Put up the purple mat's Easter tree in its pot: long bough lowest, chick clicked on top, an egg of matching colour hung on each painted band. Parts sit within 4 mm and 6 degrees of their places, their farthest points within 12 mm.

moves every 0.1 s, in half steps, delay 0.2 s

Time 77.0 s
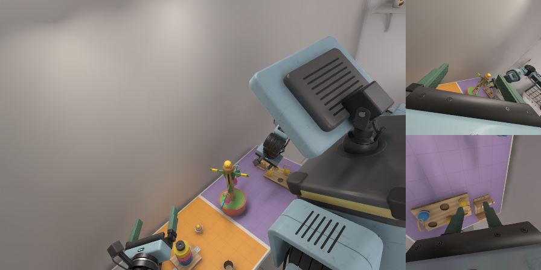C535 R543712466491590543430464561044e602623479 L443640355503507600594466500110e491683265

R505514506
R502504504501502498500
R500500500
hold
R499502502
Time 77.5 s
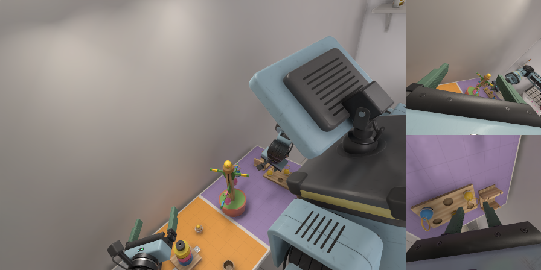C535 R547716467497588548432463564044e601625478 L443640355503507600594466500110e491683265

R499514507e506516505
R499528514500498500500e514538508
R501534518
R500532520
R500526513
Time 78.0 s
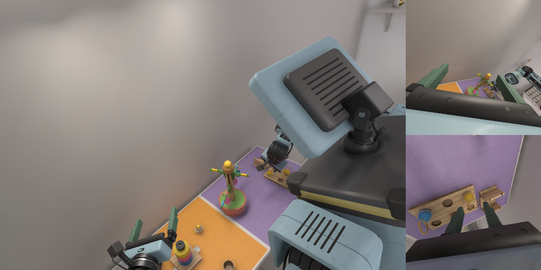C535 R547719468497588548432463563044e602629479 L443640354503507600594466500110e491684265

R498516509
R499508504
hold
hold
R500500500500500500487
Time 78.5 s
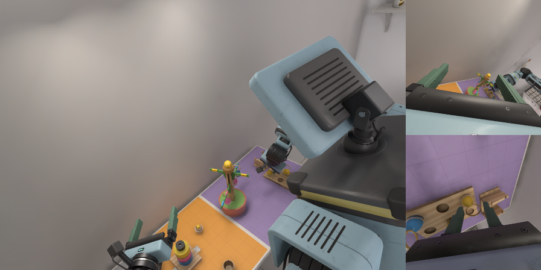C535 R547725471497588548432463563044e602633479 L443640355503507600594466500110e491684265

hold
hold
hold
R500492500500500500497
R500478500
R494458498498494499500
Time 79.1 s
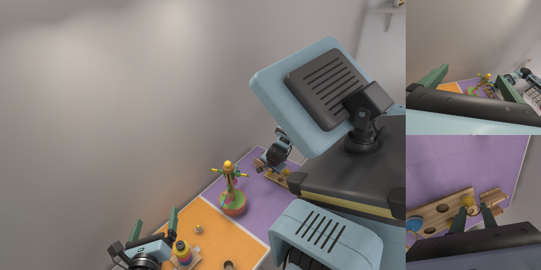C535 R547725472497588548432463563034e602633479 L443640355503507600594466500110e491684265

R483438492500486497500
R467426484498476496500
R452422478498468496500e490442490
R442424477498464496500
R438428479497462498500
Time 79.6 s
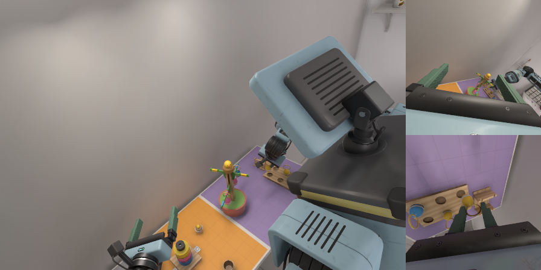C535 R543712470493588547425465556034e604625479 L443640355503507600594466500110e491684265

R438438485495462496500
R438438492497462498500
R440444496498462499500
R440448499498462499500
R439452501498462499500
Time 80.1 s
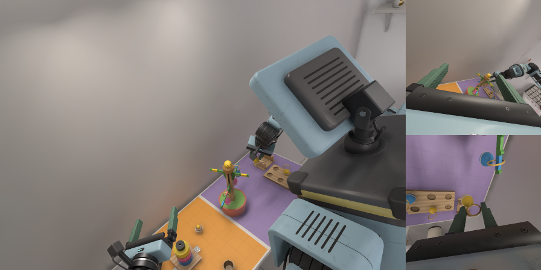C535 R527693465481590540409469528034e600614476 L443640355503507600594466500110e491683265

R439458501498462499500
R438468495498462499500
R437476487497462500500
R438482482499462502500e470502487
R439488478499460502500
